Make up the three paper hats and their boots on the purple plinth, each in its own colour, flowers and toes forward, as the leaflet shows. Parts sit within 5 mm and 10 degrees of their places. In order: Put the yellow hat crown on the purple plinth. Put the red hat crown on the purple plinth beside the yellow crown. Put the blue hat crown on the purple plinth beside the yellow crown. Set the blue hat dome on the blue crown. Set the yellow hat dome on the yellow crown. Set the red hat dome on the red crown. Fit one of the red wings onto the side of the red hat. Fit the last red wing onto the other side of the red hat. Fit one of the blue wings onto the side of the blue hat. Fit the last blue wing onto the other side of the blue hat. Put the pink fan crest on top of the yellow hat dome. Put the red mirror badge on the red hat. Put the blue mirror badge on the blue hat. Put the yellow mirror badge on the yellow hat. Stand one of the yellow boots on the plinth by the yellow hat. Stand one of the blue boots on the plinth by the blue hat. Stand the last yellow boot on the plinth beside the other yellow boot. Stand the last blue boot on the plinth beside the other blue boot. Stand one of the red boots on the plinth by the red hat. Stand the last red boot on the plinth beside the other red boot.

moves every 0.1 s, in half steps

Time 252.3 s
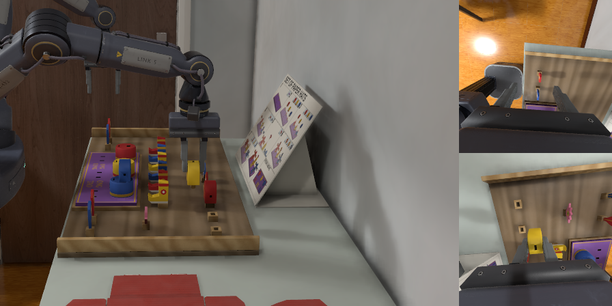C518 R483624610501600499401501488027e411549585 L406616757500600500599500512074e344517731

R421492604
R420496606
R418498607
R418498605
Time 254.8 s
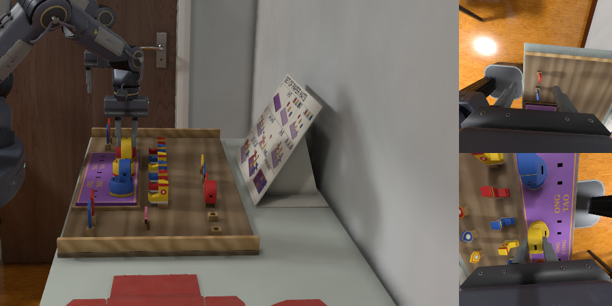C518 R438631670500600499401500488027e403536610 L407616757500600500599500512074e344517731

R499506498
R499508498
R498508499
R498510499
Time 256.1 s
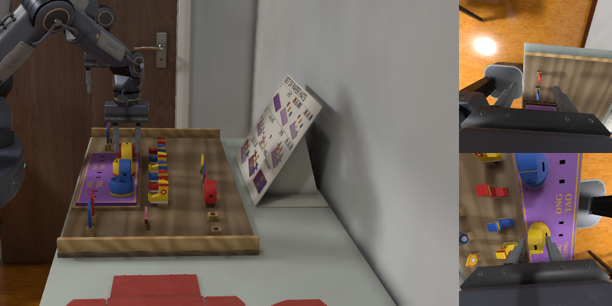C518 R438635670500600499401500488042e404537611 L407616757500600500599500512074e344517731

hold
hold
R498484499
R498460499
R512446489e490490478
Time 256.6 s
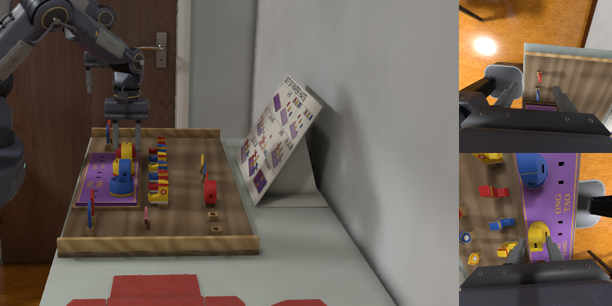C518 R438631670500600499401500488042e403536611 L407616757500600500599500512074e344517731

R540446470
R570460448
R588478435
R599492427
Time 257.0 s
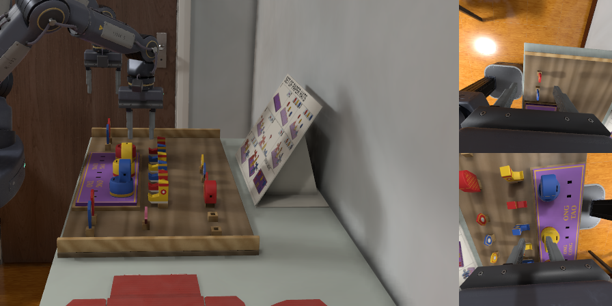C518 R451623661500600499401500488042e404537605 L407616757500600500599500512074e344517731

R603498427502500501500
R603500427
R605504423e542550485
R602514426e545558490
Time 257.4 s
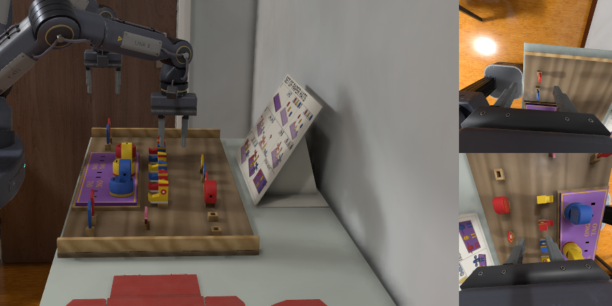C518 R473623646499600500401499488042e411545602 L407616757500600500599500512074e344517731

R601526428e546568499
R588544437e547576504
R572562448
R546570466
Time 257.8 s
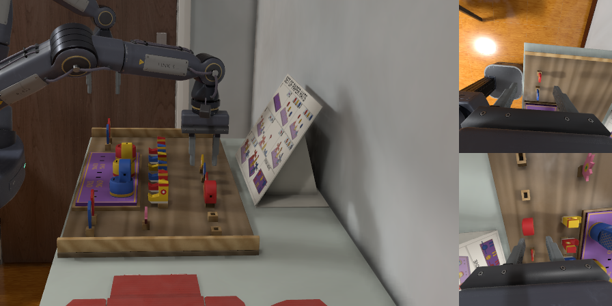C518 R491632633499600500401499488042e421560602 L407616757500600500599500512074e344517731

R522568484
R504554495
R498540499
R498522501
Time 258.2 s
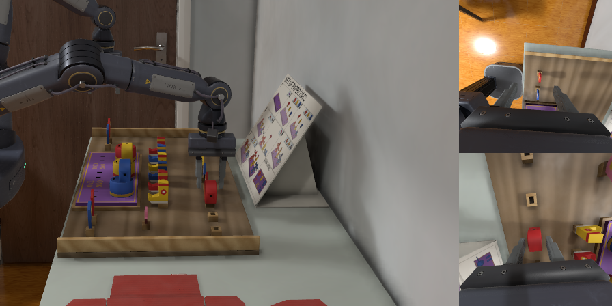C518 R494644631499600500401499488042e424566602 L407616757500600500599500512074e344517731

R498508501501500498500
hold
hold
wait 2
R498500499500500500482
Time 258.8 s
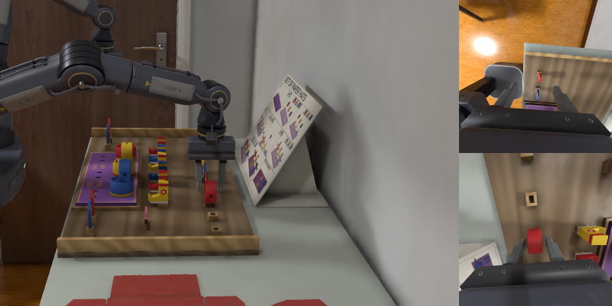C518 R494645631500600500401500488042e424566602 L407616757500600500599500512074e344517731

hold
hold
hold
hold
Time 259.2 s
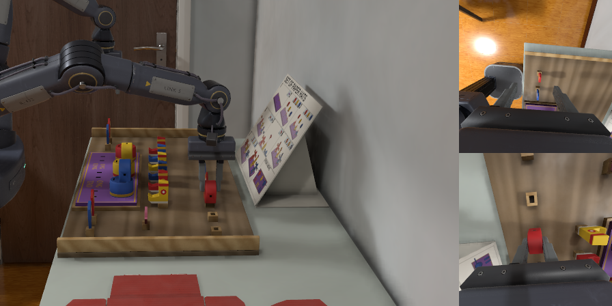C518 R495645631500600500401500488027e424567602 L407616757500600500599500512074e344517731

hold
R496488499
R496470499
R493450504
R486432512
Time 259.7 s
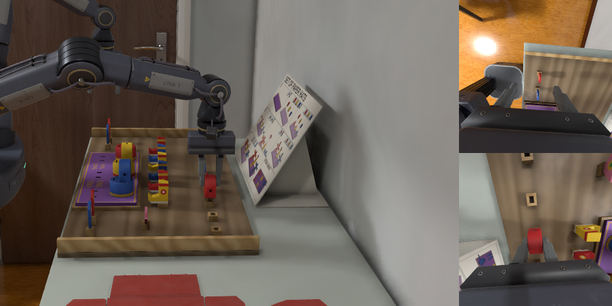C518 R494640632500600500401500488028e423564602 L407616757500600500599500512074e344517731

R472426531
R451432558
R432444582
R422464592e473454521
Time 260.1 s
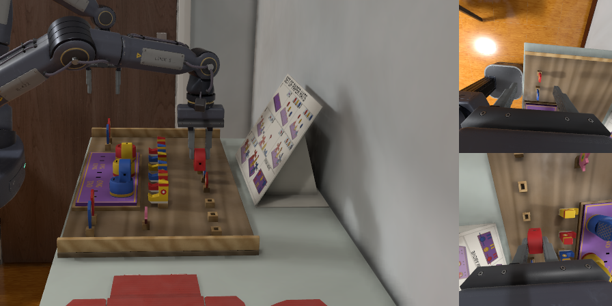C518 R485627642501600500401501488027e418553605 L407616757500600500599500512074e344517731

R417480596e476464524
R419490597e480472532
R418496599e482476539
R419498597e483480543
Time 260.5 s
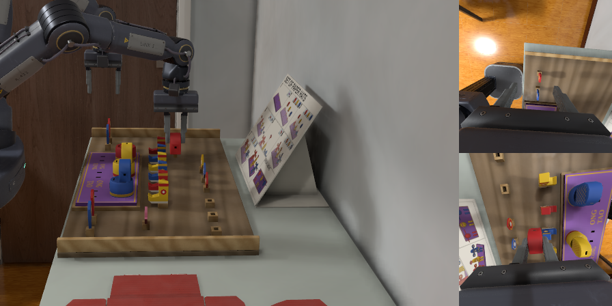C518 R468624663500600500401500488027e413546611 L407616757500600500599500512074e344517731

R419498597e484484547
R419498597500498500500e484488552
R416500598e485492556
R419500595e485496558
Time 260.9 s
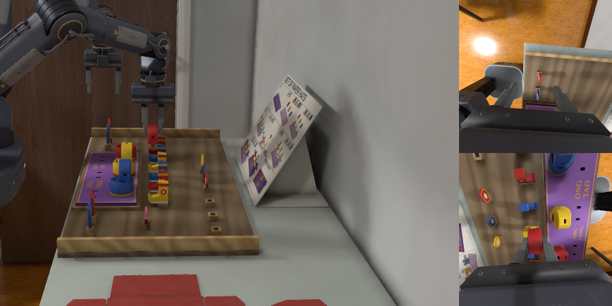C518 R452624683501600499401501488027e409543621 L407616757500600500599500512074e344517731

R422500592e486502561
R429504585
R441510570
R452520555
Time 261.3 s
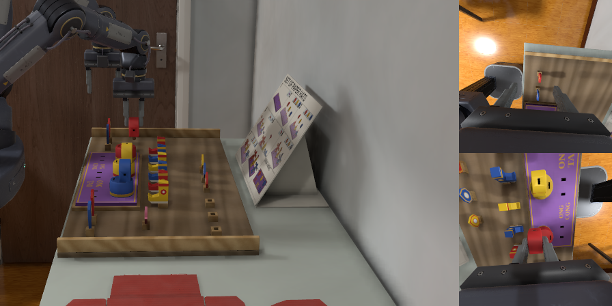C518 R437625701500600499401500488027e405543633 L407616757500600500599500512074e344517731

R472526531
R486526512
R496518501
hold
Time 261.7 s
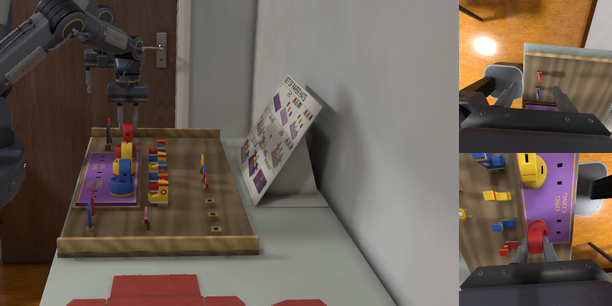C518 R433630705500600500401500488027e405545637 L407616757500600500599500512074e344517731

hold
hold
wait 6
R499500496
R501502496498500501500
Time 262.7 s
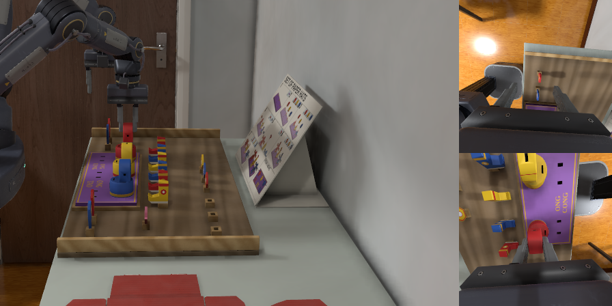C518 R433631705500600500401500488027e405545637 L407616757500600500599500512074e344517731

R501504496
R500506500
R499506498
R499506498
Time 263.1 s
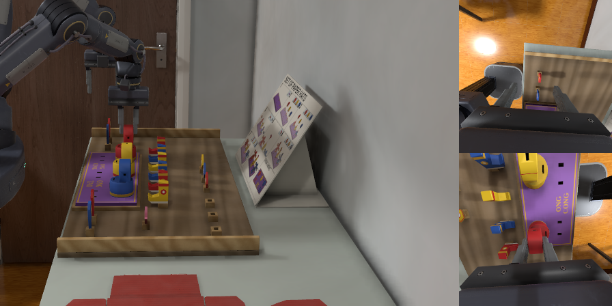C518 R434632705500600498401499487027e406546638 L407616757500600500599500512074e344517731

R499508498
R499508498
R499508498
R499508498
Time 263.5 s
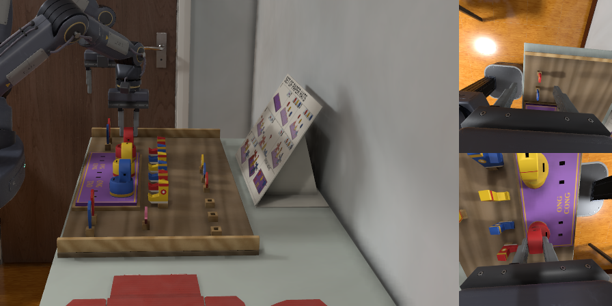C518 R434634705500600499401500488027e406547638 L407616757500600500599500512074e344517731

R499506498
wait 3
R499500498500500500515 L499498498500500500460
L499498498500500500460
L499498498500500500460
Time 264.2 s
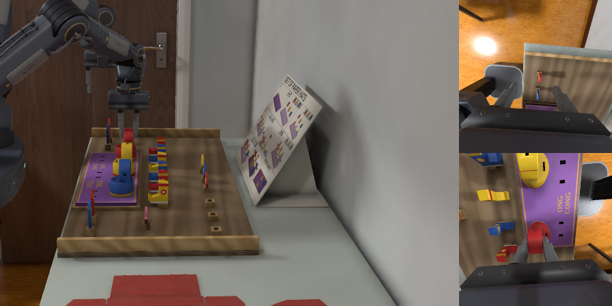C518 R434635705500600499401499488028e406547638 L407616757500600500599500512074e344517731

hold
L497498497501500498460
L497498497501500498470
hold
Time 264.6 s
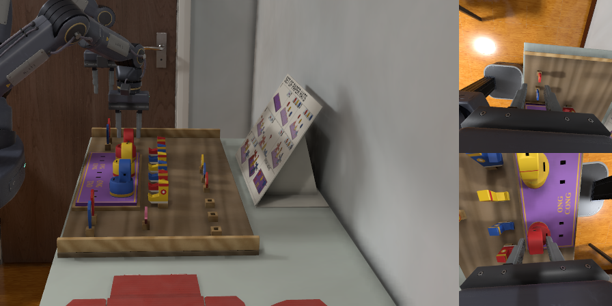C518 R434635705500600498401499488042e406547638 L406616757500600500599500512034e344517731

hold
hold
hold
R496484499
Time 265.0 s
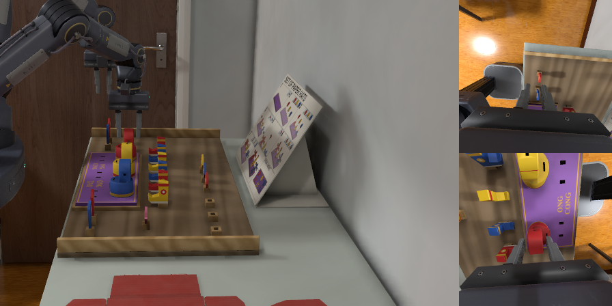C518 R434635705500600498401499488042e406547638 L407616757500600500599500512022e344517731

R496460499
R496442480498500499500e490476478
R493436446494500498500e486462456
R488450409484500497500e481456446 L499498498
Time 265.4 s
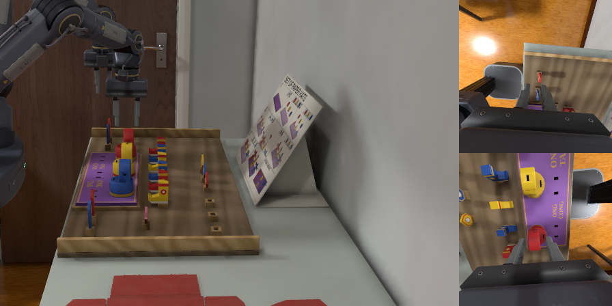C518 R433624698501600496401500488042e404542633 L407616757500600500599500512022e344517731

R482470380474500496500e476456449
R480486365466500496500e473462457
R481494361461500497500e474468463
R482498357457502496500e476474468 L499508496506500502500
